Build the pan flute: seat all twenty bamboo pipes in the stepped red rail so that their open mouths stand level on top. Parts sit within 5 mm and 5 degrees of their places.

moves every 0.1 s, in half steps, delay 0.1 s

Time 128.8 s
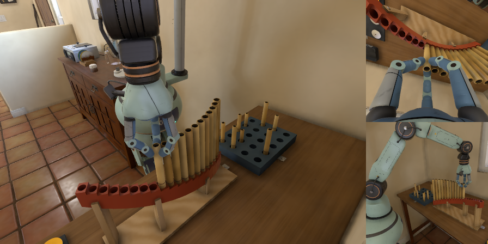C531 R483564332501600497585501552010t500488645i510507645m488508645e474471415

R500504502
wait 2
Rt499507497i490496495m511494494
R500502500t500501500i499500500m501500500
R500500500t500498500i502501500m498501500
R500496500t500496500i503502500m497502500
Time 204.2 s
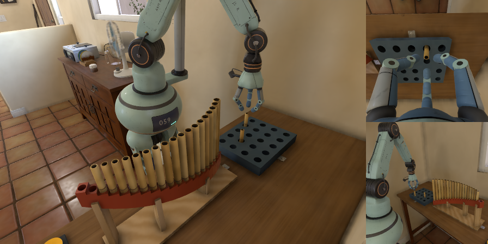C531 R562596431501600500599499516032t500476646i521512647m480512647e509467448

hold
R500512500
R498524500500500502500
R498538500
R500544500
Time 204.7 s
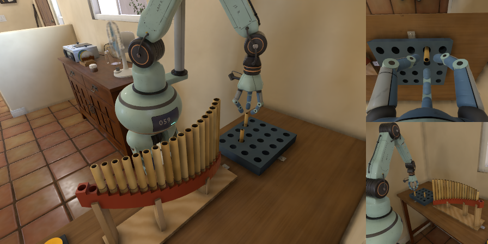C531 R562601431500600500599500516032t500476646i521512647m480512647e512469447

R500536500
R500522500
R500512500
hold
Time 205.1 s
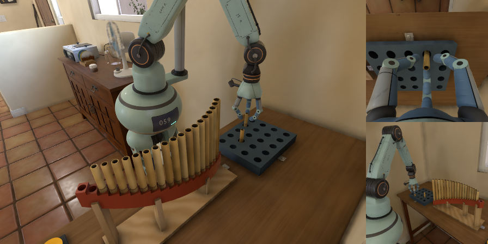C531 R562607431500600500599500516032t500476646i521512647m480512647e515472446

hold
hold
Rt500511501i489494500m510494500
hold
Rt500511500i493496500m507496500
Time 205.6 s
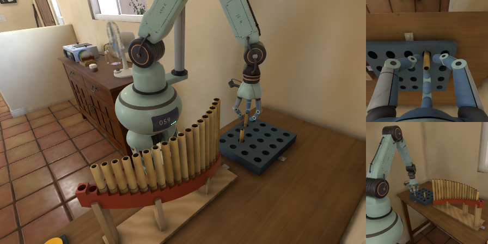C531 R562607431500600500599500516017t500483647i514509648m486508647e516472445

Rt500505497i492495496m507496496
Rt500502499i498499499m502499499
Rt500507497i490494495m509495495
Rt500514494i483490490m516491491
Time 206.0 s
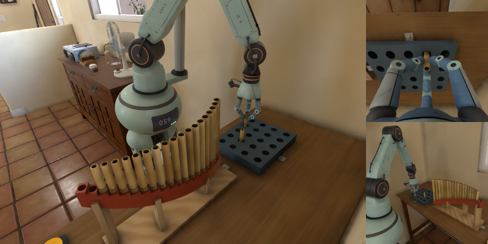C531 R562607431500600500599500516010t500487646i511507647m489506646e516472445

Rt500517491i478487485m521488486
R500494500
R500482500
R500462500m519489487
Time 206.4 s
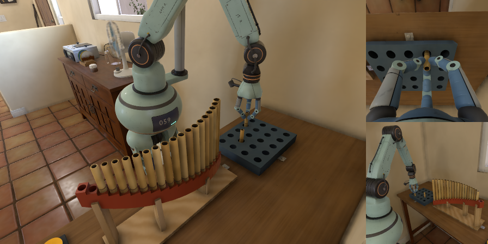C531 R562605431500600500599500516007t500488646i510506646m490506645e515471446

R500444500
R490436495
R477436488
R458436478
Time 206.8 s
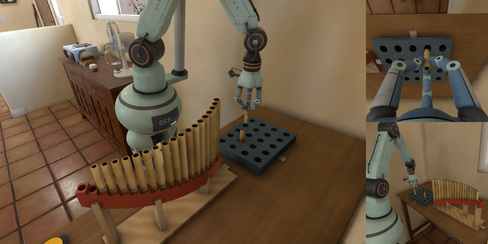C531 R560594430500600500599500516007t500488646i510506646m490505645e508466448

R439436466
R426440460
R420446458
R416450455
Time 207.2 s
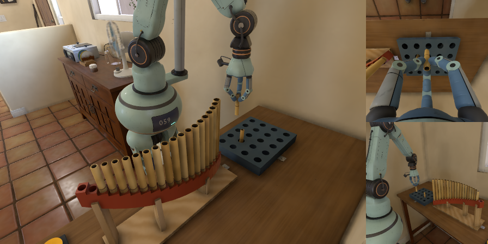C531 R545579422501600500599500516007t500488646i510506646m490505645e489457452

R414452453
R414454451
R417456449
R415458447
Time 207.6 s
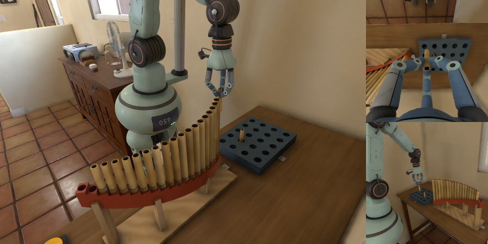C531 R526569411501600500599499516007t500488646i510506646m490505645e475453458

R417462447
R417466441500500502500
R420472436
R423476428
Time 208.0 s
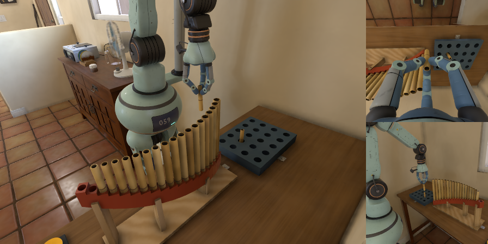C531 R508561399501600500599499516007t500488646i510506646m490505645e470451462

R425480422
R427484422
R428484418500500502500
R428486416t500517491i480487486m519490488
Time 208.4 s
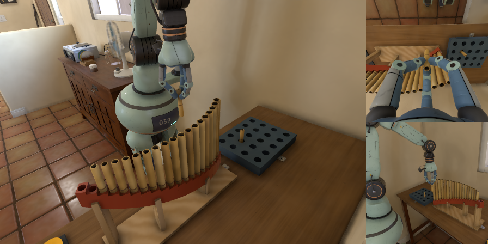C531 R494557384501600500599499516007t500488646i510506646m490505645e471452458

R430488417
R430488417
R432488417
R430488417
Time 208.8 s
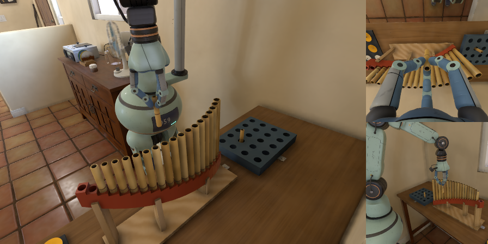C531 R477554364500600501599500516007t500488646i510506646m490506646e471456443

R430488417
R430486417
R432486417
R434488417
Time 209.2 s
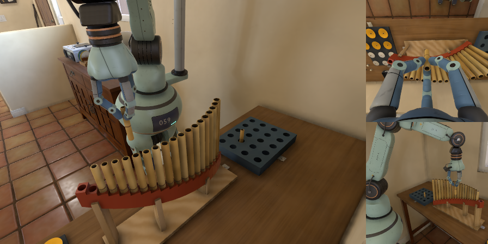C531 R461551346500600501599500516007t500488646i510506646m490506646e467462429

R436488415
R444492418
R454494421
R473500429
